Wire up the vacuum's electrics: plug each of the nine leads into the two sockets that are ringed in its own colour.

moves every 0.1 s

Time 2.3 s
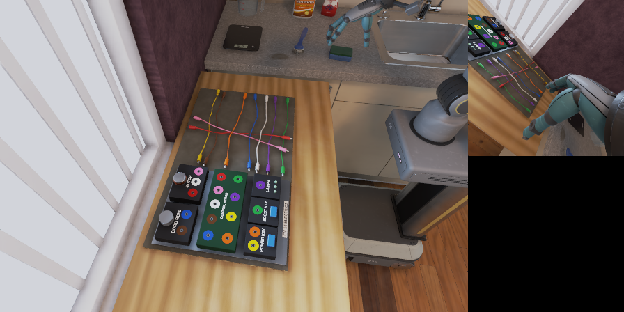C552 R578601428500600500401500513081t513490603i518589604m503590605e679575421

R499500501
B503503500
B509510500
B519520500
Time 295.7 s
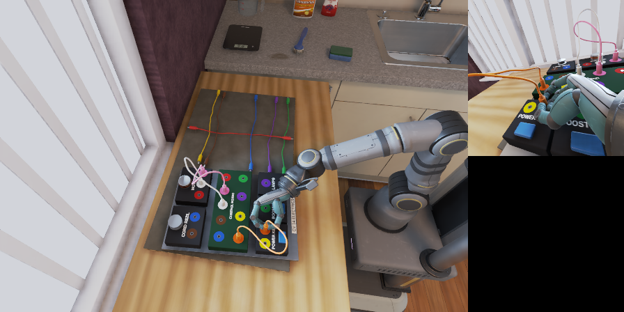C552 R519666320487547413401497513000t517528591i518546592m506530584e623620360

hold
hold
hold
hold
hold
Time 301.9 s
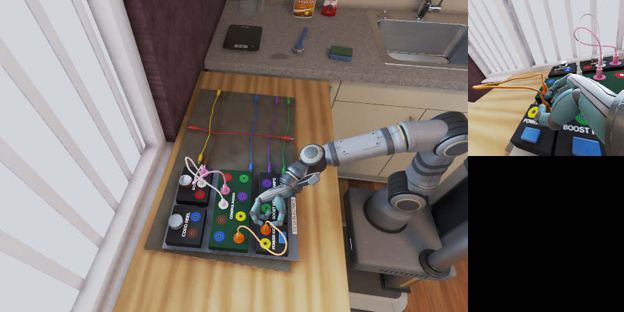C552 R520662320488545412401500513007t515525591i515553592m505536563e626620360

hold
R499499500t500504500i500495500
R499499499
Ri500495500
Rt500503500
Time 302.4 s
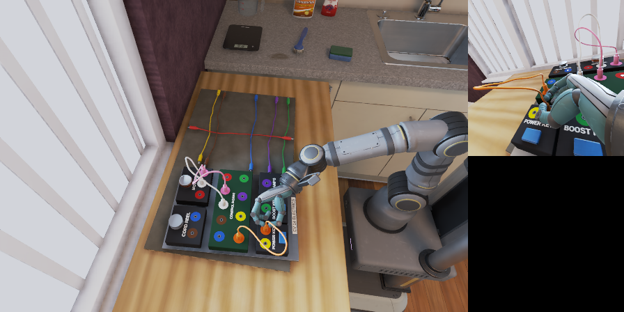C552 R519662319488545412401500513001t515529591i515549592m505536563e626620359

Rt500500499i500498499m500500499
Rt500505496i501493496m500500498
R500501501t501510494i502489494m500500497
R500502501t501510494i502489494m500500497
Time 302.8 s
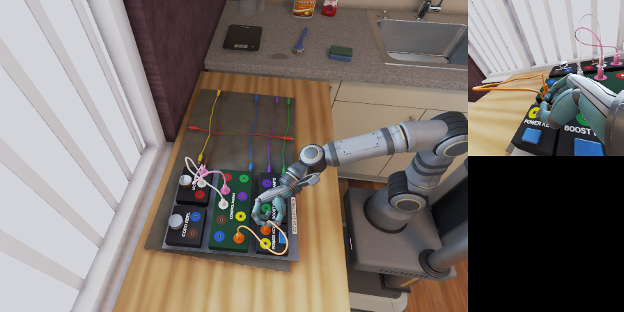C552 R519662319488545412401500513000t515531589i517545590m506537561e626620359

R500503501t501506497i501494497m500500497
R500503501t500503499i499497499m500500497
R500504501
Rt500502500i500498500m500500497
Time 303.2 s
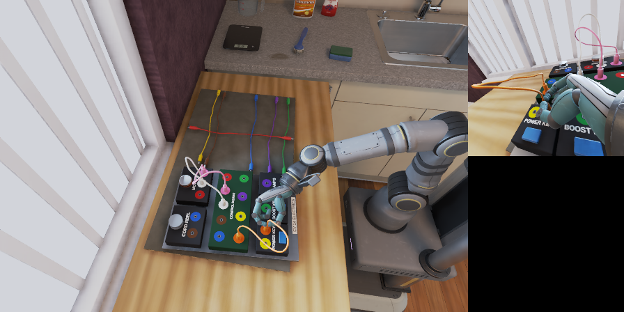C552 R520662319488545412401500513000t515531589i516545591m506537557e626620359

Rt500501500
Ri500499500
hold
Rt499500501m500500502
Ri500499500m500500503
hold
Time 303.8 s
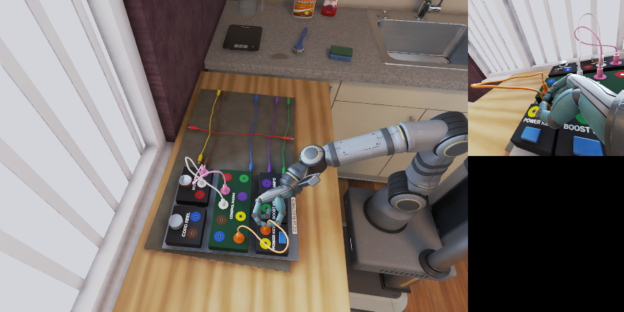C552 R520662319488545412401500513000t516530590i516545591m506536557e626620360

R499503500m500500503
hold
R499504499
R499505499m500500501
R498506499
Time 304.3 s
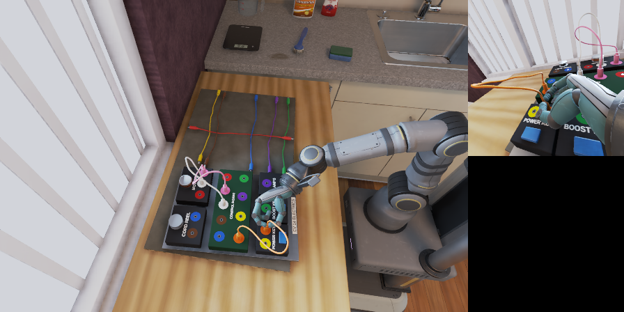C552 R520662319488545412401500513000t515530590i516545591m506536560e626620360

Rm500500501
R498507500i499500500
R499507500
R499507500
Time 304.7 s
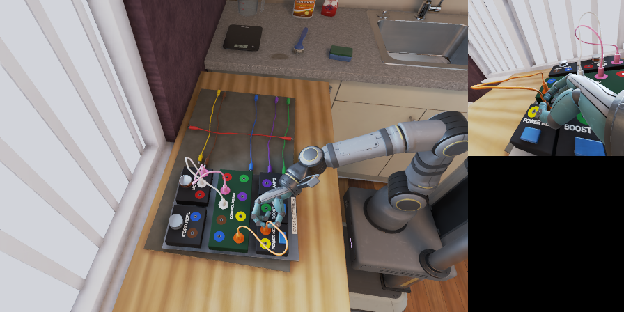C552 R519663319488545412401500513000t516530590i516545591m506536561e625620360

R500508500i500500501
R500509500i500499501
Rt499502499m500500499
Ri500498500m500500498
hold
R500508500t499503499m500500498
Ri500497500m500500498
Rt499505498i500496500m500500498
R500509500t500508496i501494498m500500497
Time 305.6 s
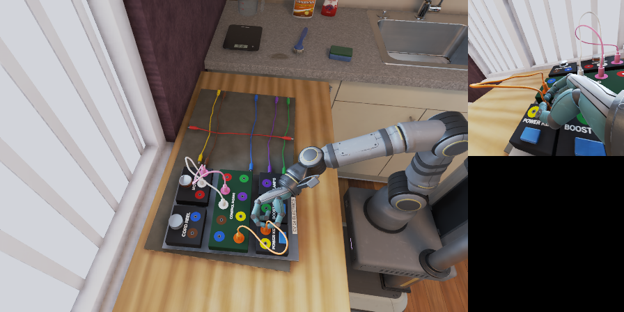C552 R519663319488545412401499513000t516530590i516545590m506536557e625620360

Ri501493498
R500510501m500500497
R500511501i500494498
Rm500501498
R500512501
hold
Rt500508496i501493498
Rt500509496
Rt500510496i501492498
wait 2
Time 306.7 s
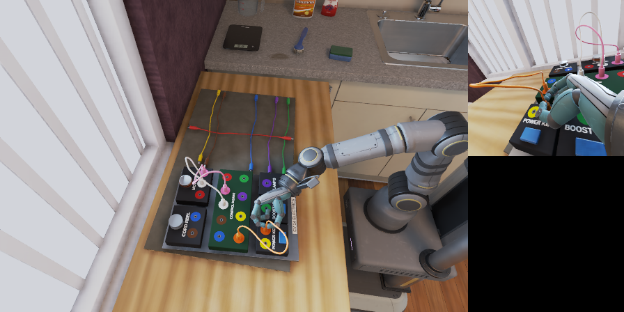C552 R519663319488545412401499513000t516531590i516545589m506537553e625620360

R500513502
R501514502
R501515502t500508496i501493498m500500499
R501516503
Rt499507497i500494499
R500516502
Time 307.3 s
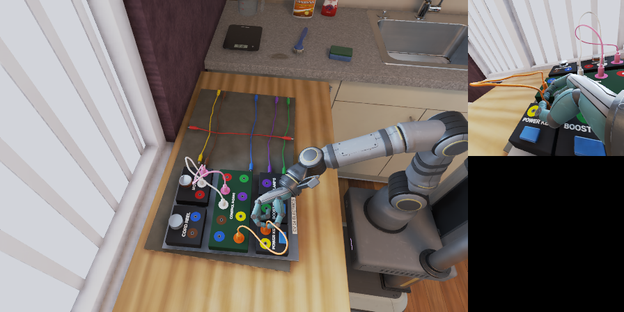C552 R519663319488545412401499513000t517531590i518545589m506537552e625620360

hold
R500517502
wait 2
R500508502
R500501501t499503498i500497500m500500502
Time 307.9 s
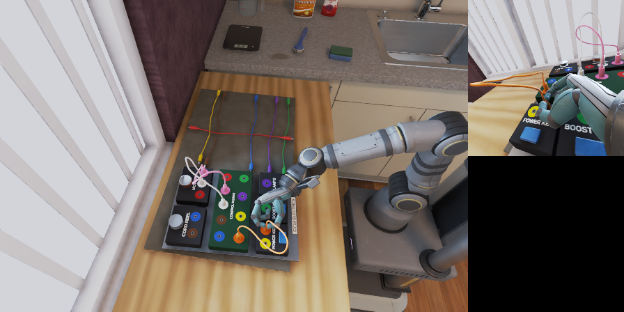C552 R519663319488545412401498513000t516531590i517545589m506537552e624620360

R500500500t498497500i499505502m500499505
R500499501t498493501i498510502m500499509
R500497503t498492501i498511502
R500494507i498510501m500500505
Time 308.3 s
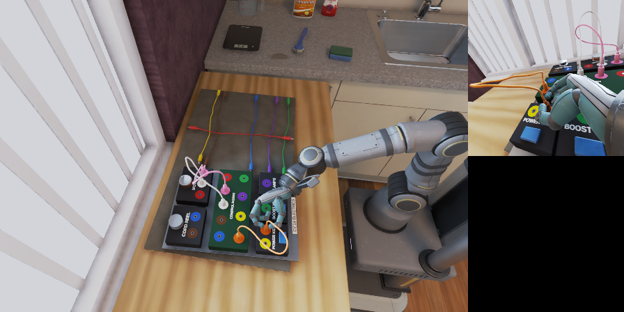C552 R519663319488546412401500513006t515526591i515553591m506536560e625620360

R501490512t500497500i499503501
R502488515
R502489515i500499500
R501491512
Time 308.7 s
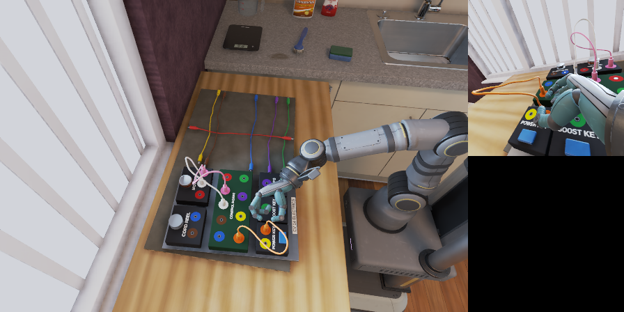C552 R520659323488545412401500513011t514523591i514556592m506536562e627620360

hold
R500497504t500501500
hold
hold
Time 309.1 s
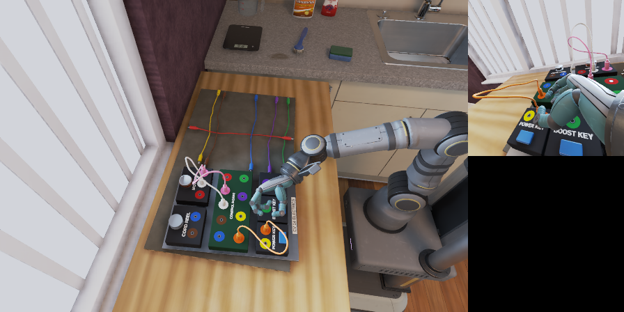C552 R520658325488545412401500513010t514523591i514556592m506536562e627620360

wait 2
R501501500 B501500500
R503501500 B503500500
R506500500 B506500500
R509500499 B509500500
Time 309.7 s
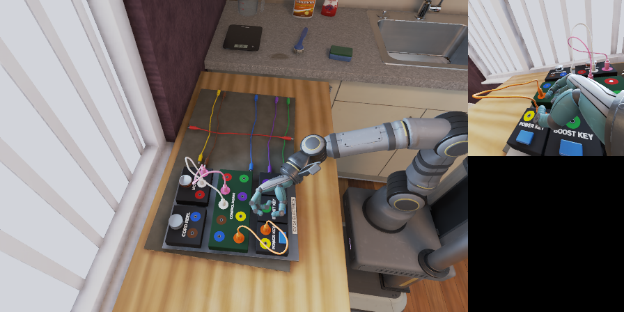C552 R520658325488545412401500513010t515523591i514556592m506536562e627620359

R512500499 B511500500
R514500499 B513500500
R517500499 B514500500
R518500498 B515500500
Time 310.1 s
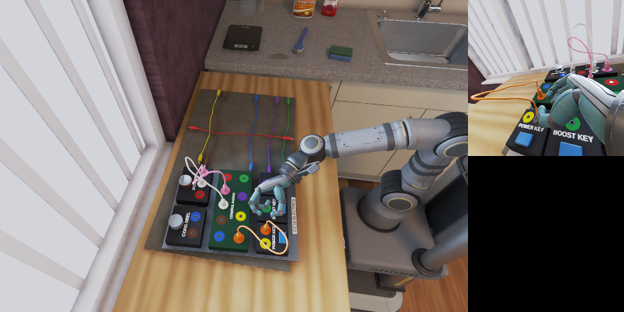C552 R519658325488545412401500513010t515523591i514556592m506536562e626619359

R519500498 B515500500
R519501498 B516500500
R519501498e519502490 B515500500
R518500498 B515500500
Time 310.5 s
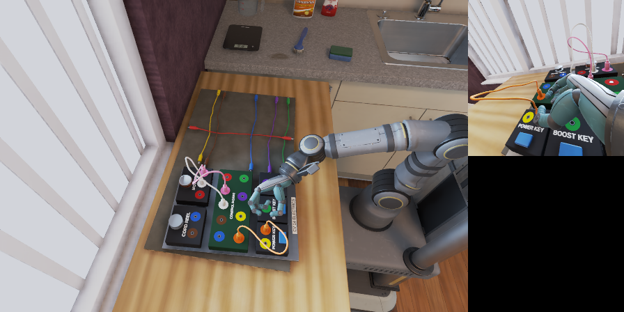C552 R519658325488545412401500513010t515523591i514556592m506536562e626620357

R518499498 B514500500
R515500499 B512500500
R513500499 B510500500
R511500500 B508500500
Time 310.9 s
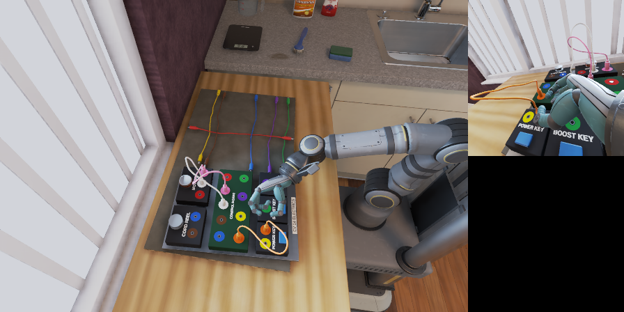C552 R519658325488545412401500513010t515523591i514556592m506536562e627621355

R508500500 B506500500
R505500500
hold
hold
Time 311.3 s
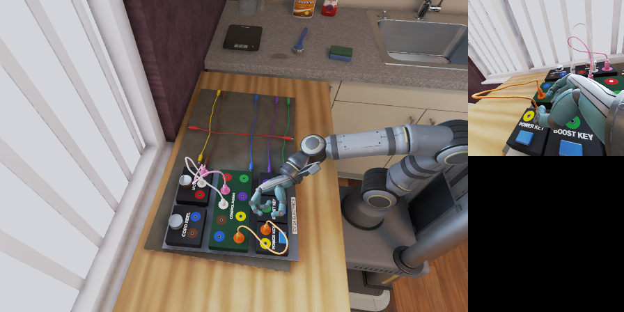C552 R520658325488545412401500513010t515523591i514556592m506536562e627621355

hold
hold
R501494512
R501488524501501500500
R495484541503503499500
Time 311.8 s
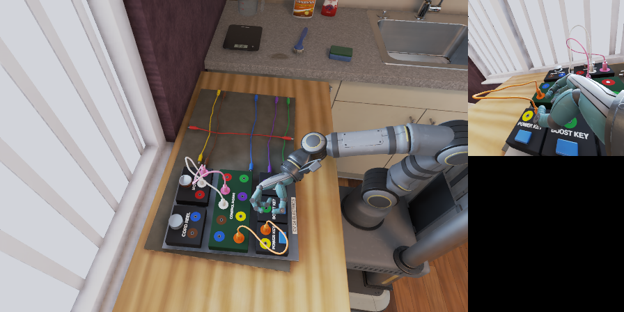C552 R520657327488546412401500513010t515523591i514556592m506536562e628621354

R487485552505506498500
R474490557506508497500
R464496557508510497500
R458500556509511497500
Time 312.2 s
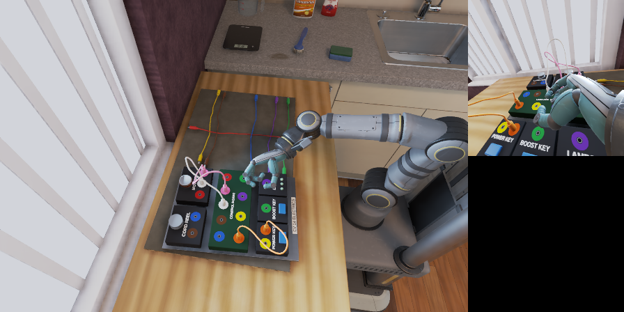C552 R516653342484550415402501519010t515523591i514556592m506536562e622620357

R455502556510512497500
R455503555509512497500
R455503554510512497500
R455503554510512497500
